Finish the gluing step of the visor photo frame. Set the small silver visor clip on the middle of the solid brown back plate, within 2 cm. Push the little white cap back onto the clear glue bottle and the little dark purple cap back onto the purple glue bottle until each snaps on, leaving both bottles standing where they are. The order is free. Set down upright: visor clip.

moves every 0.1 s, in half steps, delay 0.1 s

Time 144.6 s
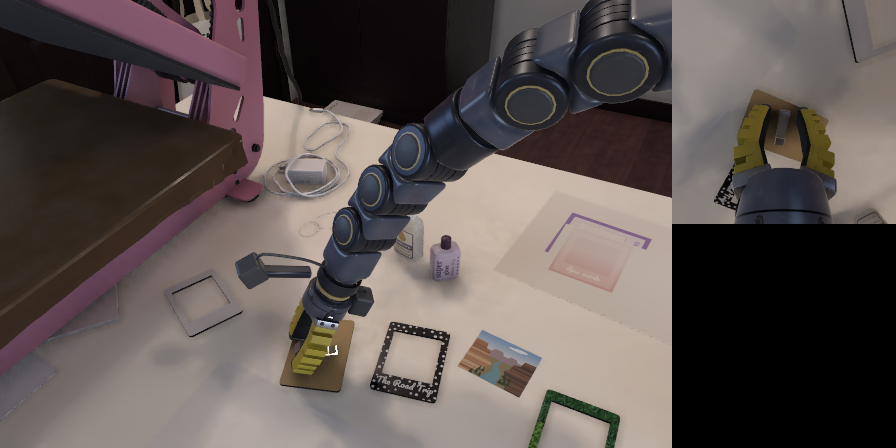C539 R480627355455589495488500599030e531546343

R500492500
R502482502
R506466502
R512454503500502500500
R520450503
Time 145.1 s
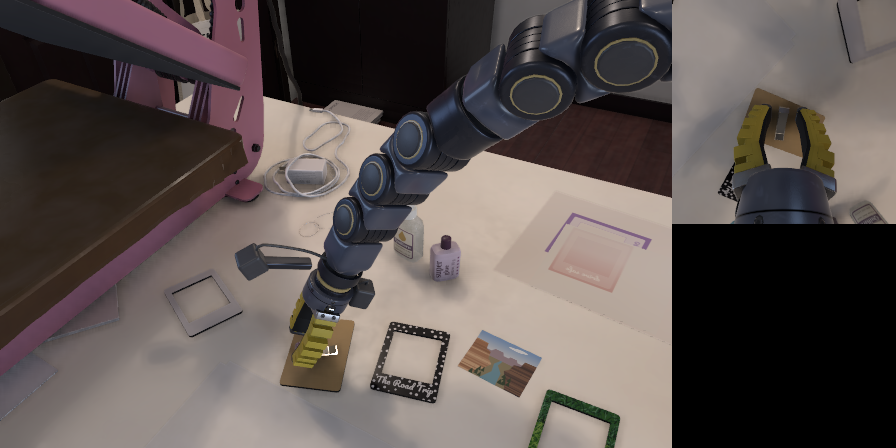C539 R481622355455589495489500599030e532540341

R526452506
R524466504
R516480501
R508492501
hold
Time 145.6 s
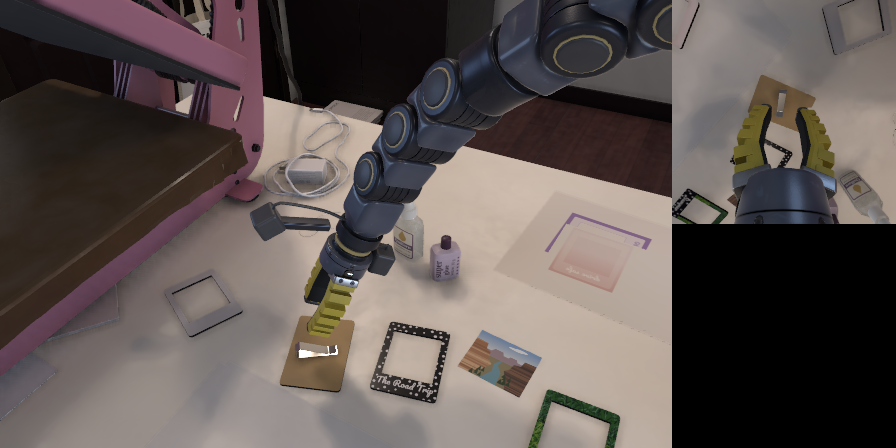C539 R486613356455589495489500599030e536533338

hold
hold
hold
hold
hold
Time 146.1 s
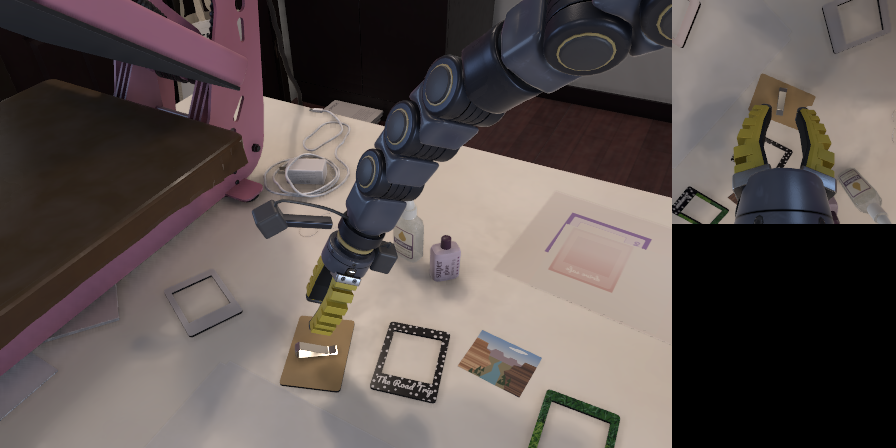C539 R486613356455589495489500599030e536533338

hold
hold
hold
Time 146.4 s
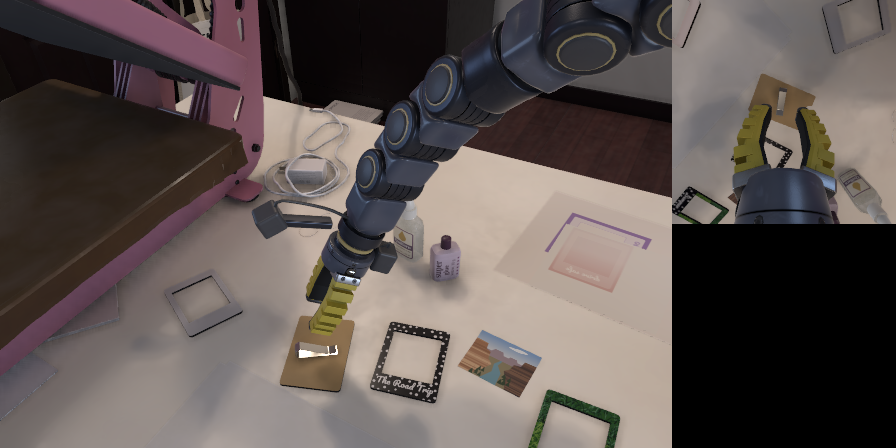C539 R486613356455589495489500599030e536533338

hold
hold
hold
hold
hold
hold
hold
hold
hold
hold
hold
hold
hold
hold
hold
hold
hold
hold
hold
hold
hold
R500498500
done
